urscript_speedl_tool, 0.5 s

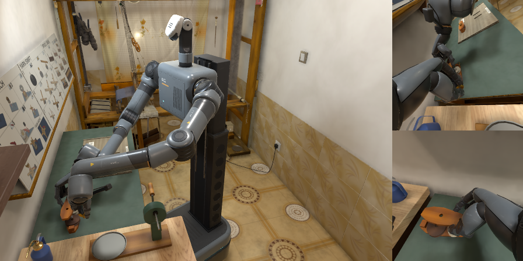R -529 801 845, 14 85 -50, -99 8 -15, 21, tips 17 17 124, 25 64 125, 6 45 64, -14 43 56. L -411 763 750, 1 100 -1, 64 -1 -77, 7, tips 16 -32 123, 24 -53 124, 6 -57 125, -14 -43 57. Base. Camera 872, 1 47 88, 100 -2 0

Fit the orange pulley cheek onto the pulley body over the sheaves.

speedl(in_tool([0.006, -0.022, 0.041, 0.07, 0.02, -0.06]), a=5) # right
rq_move(239) # right
set_thumb([0.000, 0.000, 0.000]) # right
set_index([0.000, 0.000, 0.000]) # right
set_middle([0.000, 0.000, 0.000]) # right
set_ring([0.000, 0.000, 0.000]) # right
speedl(in_tool([0.000, 0.000, 0.000, 0.00, 0.00, 0.00]), a=5) # left
rq_move(255) # left
set_thumb([0.000, 0.000, 0.000]) # left
set_index([0.000, 0.000, 0.000]) # left
set_middle([0.000, 0.000, 0.000]) # left
set_ring([0.000, 0.000, 0.000]) # left
set_base([0.000, 0.000, 0.000])
